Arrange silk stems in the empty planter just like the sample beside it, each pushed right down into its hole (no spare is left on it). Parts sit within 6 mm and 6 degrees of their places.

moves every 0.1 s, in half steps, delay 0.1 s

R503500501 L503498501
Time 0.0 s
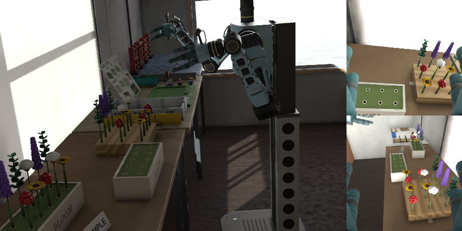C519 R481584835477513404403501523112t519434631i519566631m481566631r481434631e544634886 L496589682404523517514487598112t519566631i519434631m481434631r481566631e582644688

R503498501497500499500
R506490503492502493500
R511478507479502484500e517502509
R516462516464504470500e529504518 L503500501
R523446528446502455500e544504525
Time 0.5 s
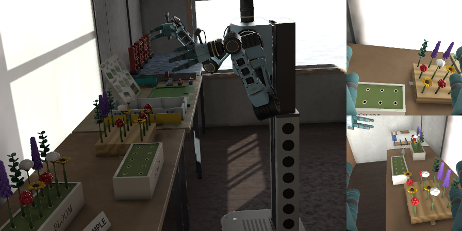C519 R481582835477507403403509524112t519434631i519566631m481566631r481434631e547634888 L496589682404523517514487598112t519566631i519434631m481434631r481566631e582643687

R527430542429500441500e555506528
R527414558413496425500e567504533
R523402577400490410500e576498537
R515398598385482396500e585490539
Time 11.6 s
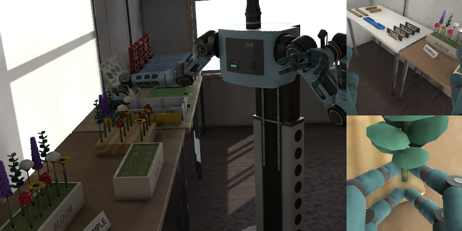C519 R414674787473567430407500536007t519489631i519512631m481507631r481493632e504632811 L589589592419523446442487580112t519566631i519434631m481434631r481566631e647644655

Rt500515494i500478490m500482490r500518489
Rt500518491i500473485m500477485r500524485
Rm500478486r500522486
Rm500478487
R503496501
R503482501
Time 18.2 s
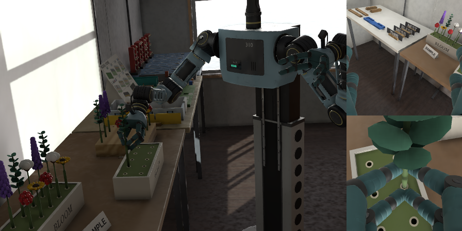C519 R447658647473566430407500536002t519492630i519510631m481505630r481495630e486637757 L589589592419523446442487580112t519566631i519434631m481434631r481566631e647644655

hold
R500508500t500519491i500469481m500475484r500526483
R500514500t500526484i500460470m500466473r500535472
R502524499t500527483i500459468m500464471r500536470
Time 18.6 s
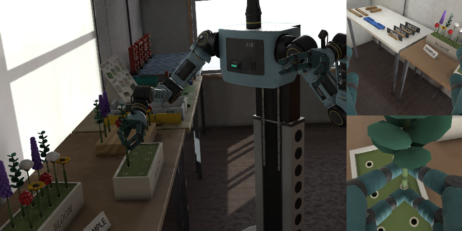C519 R447658647473566430407500536002t519492630i519510631m481505630r481495630e486637757 L589589592419523446442487580112t519566631i519434631m481434631r481566631e647644655

R500532500
R500540500i500459467
R498546501t499527482i500460469
R497552499
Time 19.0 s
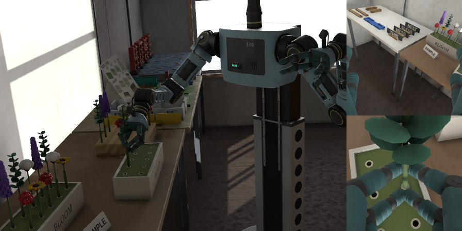C519 R447661647473565429407500536001t519493630i519510631m481505630r481496630e487638757 L590589592419523446442487580112t519566631i519434631m481434631r481566631e647644655

R497552499
R498552501e504504500
R498548501
R497540502
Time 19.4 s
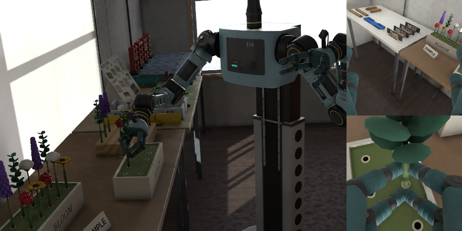C519 R447667646472565429407500536001t519493630i519510631m481505630r481496630e488639757 L589589592419523446442487580112t519566631i519434631m481434631r481566631e647644655

hold
hold
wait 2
R499512503t500514493i500476488m500480488r500521488
R500500504t500500501i500499500m500499500r500499500
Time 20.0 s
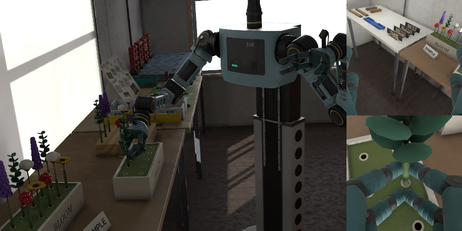C519 R447668647472565429407500536002t519493630i519511631m481505630r481496630e488639757 L590589592419523446442487580112t519566631i519434631m481434631r481566631e647644655

R506498519t500498500i500502500m500502500r500498500
R512496537t500496500i500504500m500504500r500496500
R513486555t499491500i500508499m500510500r500490500
R510470566t499491500i500507499m500510500r500489500
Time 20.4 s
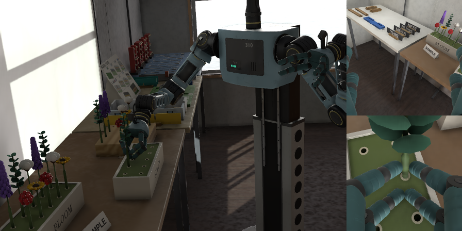C519 R449667651473567430407500536011t519488630i519515631m481510630r481491630e488640762 L588589591419523446442487580112t519566631i519434631m481434631r481566631e647644655

R504454583t499493501i500504500m500509501
R498442598
R496432609e483464602
R494430614
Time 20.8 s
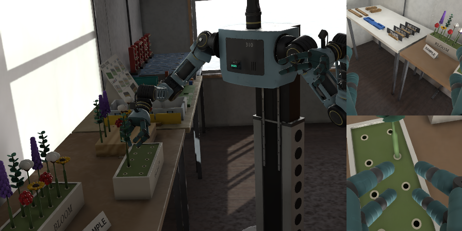C519 R449658667473566430407500536022t518481631i519519631m481518631r481482631e486637777 L589589592419523446442487581112t519566631i519434631m481434631r481566631e647644655

R493428617m500501500r500499501
R492430618502500499500
R492430618
R489432617
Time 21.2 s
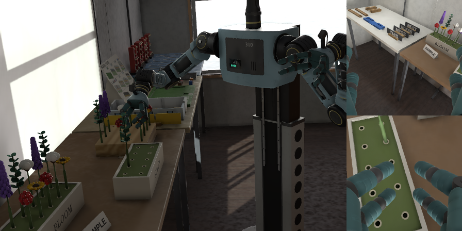C519 R447646688473567431407500537022t518481631i519519631m481519631r481481631e485626797 L589589592419523446442487581112t519566631i519434631m481434631r481566631e647644655

R489434617
R488436615e541436592
R487442618e563494565
R483452623
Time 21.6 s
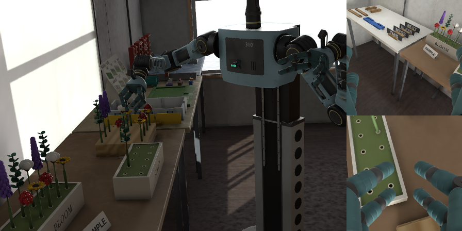C519 R445635708473567430407500536022t518481631i519519631m481519631r481481631e491615813 L589589592419523446442487581112t519566631i519434631m481434631r481566631e647644655

R478468630
R477484633503498501500
R483500634
R492512634
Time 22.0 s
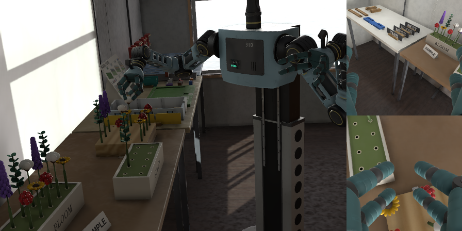C519 R441631730474567430406500535022t518481631i519519631m481519631r481481631e505625817 L589589592419523446442487581112t519566631i519434631m481434631r481566631e647644655

R505520633502502499500
R517522633
R527520632502504499500e587522507
R534518631
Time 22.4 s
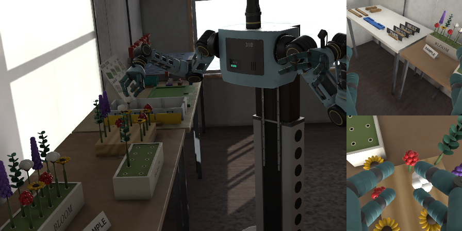C519 R443634753473567430407500536022t518481631i519519631m481519631r481481631e520631819 L589589592419523446442487581112t519566631i519434631m481434631r481566631e647644655

R535522630502504499500
R535526630502504499500
R532538627
R525550620
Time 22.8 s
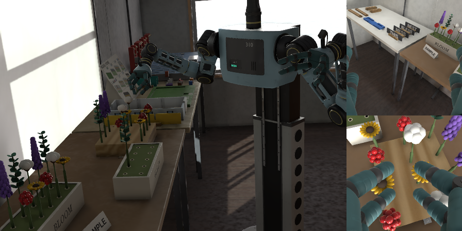C519 R449638776472567431407500538022t518481631i519519631m481519631r481481631e533633818 L589589592419523446442487581112t519566631i519434631m481434631r481566631e647644655

R510568602502498499500
R495586584502494499500
R475604556503492498500
R459614533503490501500
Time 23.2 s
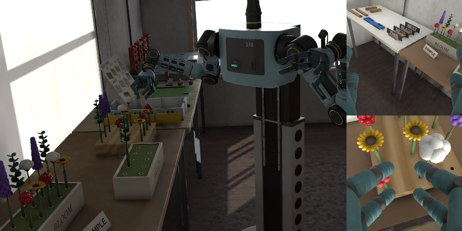C519 R449652792474567430406500535022t518481631i519519631m481519631r481481631e536634818 L589589592419523446442487581112t519566631i519434631m481434631r481566631e647644655

R450616510503488501500
R449608495503490501500
R457582481503492501500
R467552475503496501500
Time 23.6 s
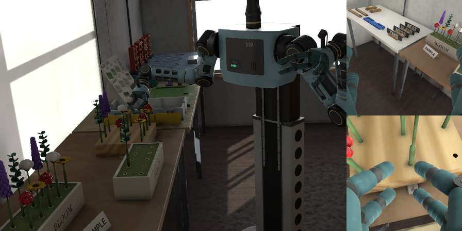C519 R440671792479567429404500529022t518481631i519519631m481519631r481481631e527636815 L589589592419523446442487581112t519566631i519434631m481434631r481566631e647644655

R479524468
R486508464
R493502472
R496500486500500500500
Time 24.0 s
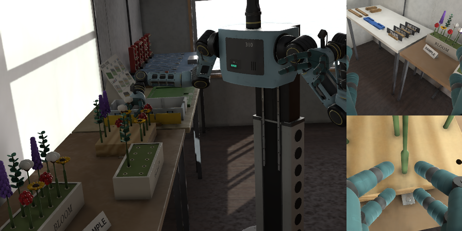C519 R437674786479568430404500528022t518481631i519519631m481519631r481481631e524637814 L589589592419523446442487580112t519566631i519434631m481434631r481566631e647644655

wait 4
R502498499
hold
R502500499
R502500499
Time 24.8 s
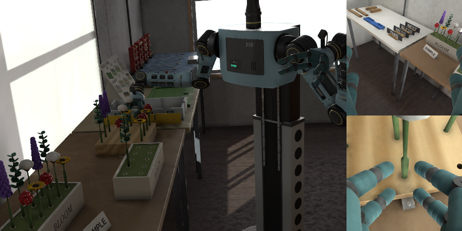C519 R437674785480568429404500528022t518481631i519519631m481519631r481481631e524637814 L589589592419523446442487580112t519566631i519434631m481434631r481566631e647644655

hold
hold
R501500497
R499500494
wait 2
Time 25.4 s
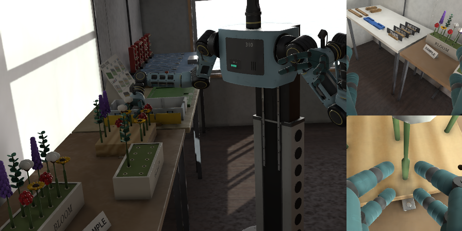C519 R437674785480568429404500528022t518481631i519519631m481519631r481481631e524638813 L589589592419523446442487580112t519566631i519434631m481434631r481566631e647644655

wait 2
R501500497t500505500i500495500m500495500r500506500
hold
R500500496t500505500i500495500m500495500r500506500
Rt500505500i500495500m500495500r500506500
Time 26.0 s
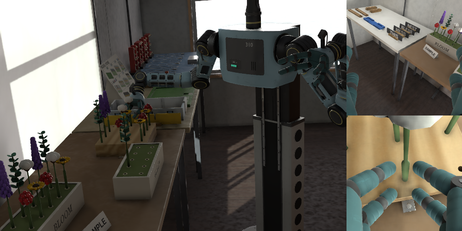C519 R437674784480568429404500528014t518485631i519515631m481515631r481485632e524638813 L589589592419523446442487580112t519566631i519434631m481434631r481566631e647644655

Rt500505500i500495500m500495500r500506500
Rt500505500i500495500m500495500r500506500
Rt500505500i500495500m500495500r500506500
Rt500500499i500500499m500495500r500505500
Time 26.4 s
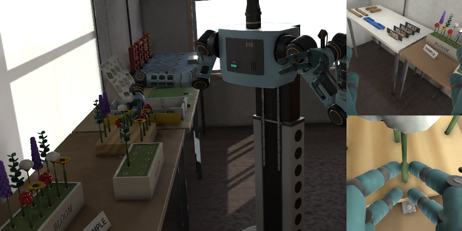C519 R436674784480568429404500528006t518490631i519512632m481510631r481492632e523638813 L589589592419523446442487580112t519566631i519434631m481434631r481566631e647644655

Rt500499499m500495500
Rt500505498i500492497m500495498r500506497
Rt500512496i500482493m500486493r500515492
Rt500518492i500474487m500478486r500524485
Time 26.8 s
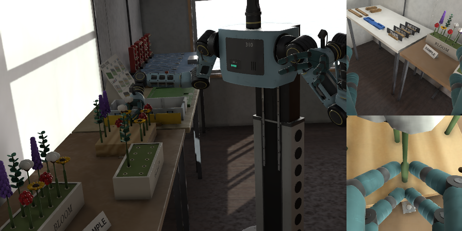C519 R436675784480568429404500528005t518490631i519511631m481507631r481494632e523638813 L589589592419523446442487580112t519566631i519434631m481434631r481566631e647644655

Rt500518491i500473485m500477485r500524484
hold
Rm500478486
R501496502r500523485
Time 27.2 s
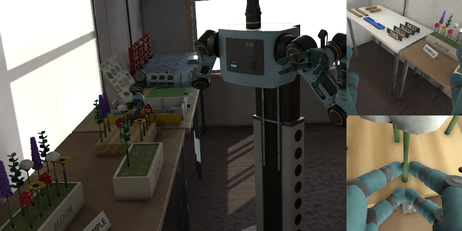C519 R436674784480568429404500528003t518492631i519511631m481506630r481496630e523638813 L589589592419523446442487580112t519566631i519434631m481434631r481566631e647644655

R501484502
R502468499
R502456499e501486513
R502450499
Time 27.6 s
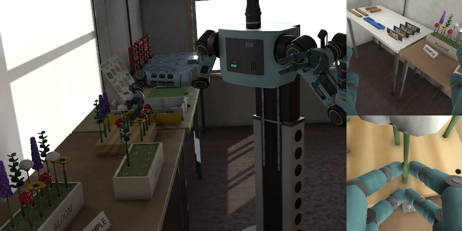C519 R437670784480568430404500528003t518492631i519511631m481506630r481496630e524637814 L589589592419523446442487580112t519566631i519434631m481434631r481566631e647644655

R500448500
R502448499
R507440496
R515428489
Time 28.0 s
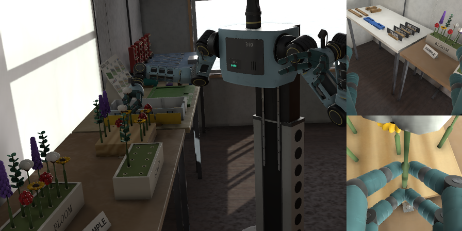C519 R437662784479568430404500528003t518492631i519511631m481506630r481496630e523635816 L589589592419523446442487580112t519566631i519434631m481434631r481566631e647644655

R528410472
R539400455
R543400434500500500500
R541410419
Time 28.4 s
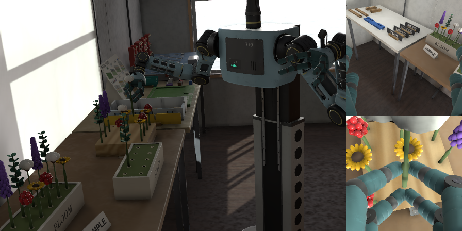C519 R441646779479568430404500528003t518492631i519511631m481506630r481496630e525633818 L589589592419523446442487580112t519566631i519434631m481434631r481566631e647644655

R529428398497502499500
R514450384497502499500
R499474374e458492499
R487494369e446486499
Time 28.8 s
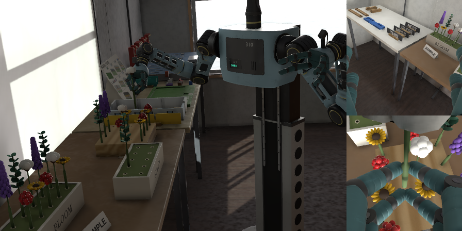C519 R446634758478569431405500530003t518492631i519511631m481506630r481496630e521632818 L589589592419523446442487580112t519566631i519434631m481434631r481566631e647644655

R480510369498502501500
R478520370
R482526372
R486530372
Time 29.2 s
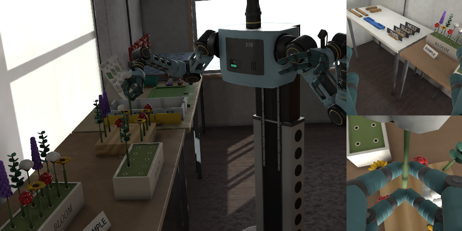C519 R442637735478569431405500530002t518492631i519511631m481506630r481496630e510629816 L589589592419523446442487580112t519566631i519434631m481434631r481566631e647644655

R497532370
R504534371
R511532371
R514528372
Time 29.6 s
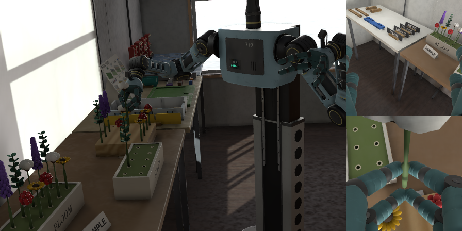C519 R442643712478569431405500531002t518492631i519511631m481506630r481496630e496625811 L589589592419523446442487580112t519566631i519434631m481434631r481566631e647644655

R517526373497498499500
R517524373e454538404
R519524372
R519524369498496501500
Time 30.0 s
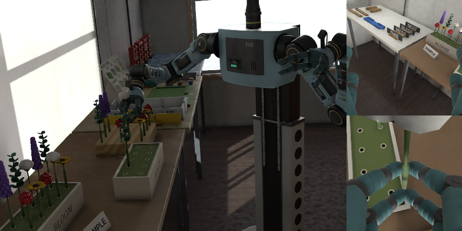C519 R445648690479569430405501530002t518492631i519511631m481506630r481496630e487629795 L589589592419523446442487580112t519566631i519434631m481434631r481566631e647643655

R520524371499496503500
R521524375
R517522398499498503500
R513520426
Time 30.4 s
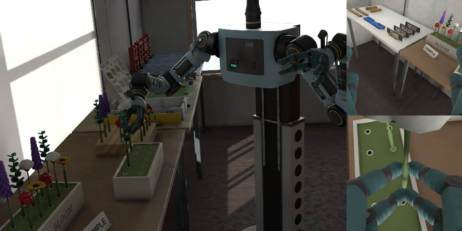C519 R448652668479569430404500529002t518492631i519511631m481506630r481496630e485636775 L589589592419523446442487580112t519566631i519434631m481434631r481566631e647643656

R507512459498498501500
hold
hold
R501500502
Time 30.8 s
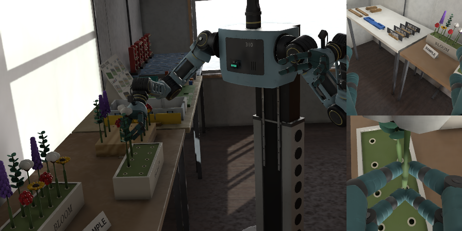C519 R449654662480568430404500528002t518492631i519511631m481506630r481496630e485637771 L589589592419523446442487580112t519566631i519434631m481434631r481566631e647644656

hold
hold
R499504503
R498510504
R498514504
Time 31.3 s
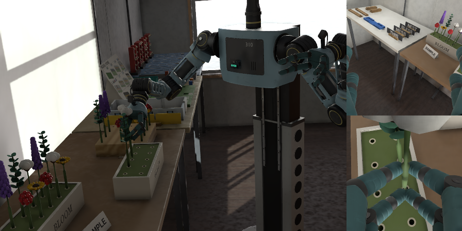C519 R449654662480568430404500528002t518492631i519511631m481506630r481496630e485637770 L589589592419523446442487580112t519566631i519434631m481434631r481566631e647644656

R499518503
R501518502
R501516502
R501510502
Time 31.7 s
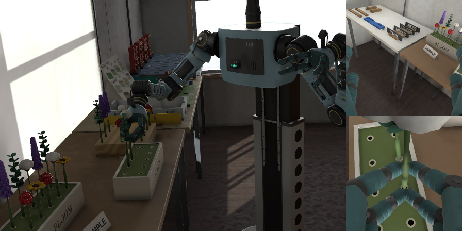C519 R448658662480568430404500528002t518492631i519511631m481506630r481496630e486638771 L589589592419523446442487580112t519566631i519434631m481434631r481566631e647644656

hold
hold
hold
R501508502t500519490i500468481m500474483r500527482
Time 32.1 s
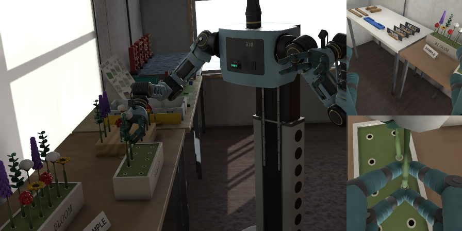C519 R448658662480568429404500528002t519492631i519511631m481506630r481496630e486638771 L589589592419523446442487580112t519566631i519434631m481434631r481566631e647644656

R501514502t500526484i500459469m500465472r500536470
R503522501t500527483i500458467m500464470r500537468
R503530501
R501538502m500464470
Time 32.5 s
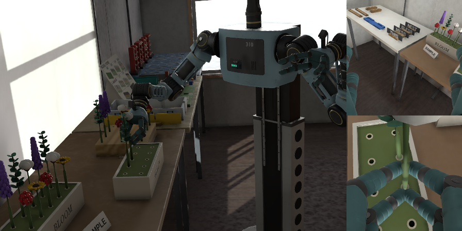C519 R449660662479567429404500528002t519492630i519510631m481506630r481496630e487639771 L589589592419523446442487580112t519566631i519434631m481434631r481566631e647643656

R499542503
R499544503
R501544502
R500544500
